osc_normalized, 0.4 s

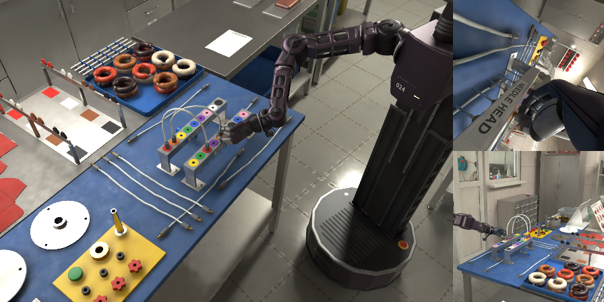R 646 -314 120, 42 -84 -34, 88 46 -6, 9, tips 11 26 104, 22 47 104, 5 48 105, -9 36 47, -18 35 43. Base. Camera 1190 496 1077, -39 -56 -73, -82 57 0

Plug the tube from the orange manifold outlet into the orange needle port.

[0.006, 0.003, 0.018, 0.000, 0.000, 0.000, 0.82, -0.037, -0.226, 0.116, 0.032, 0.094, 0.042, 0.010, 0.123, 0.066, 0.000, 0.000, 0.000, 0.000, 0.000, 0.000, 0.000, 0.000, 0.000]
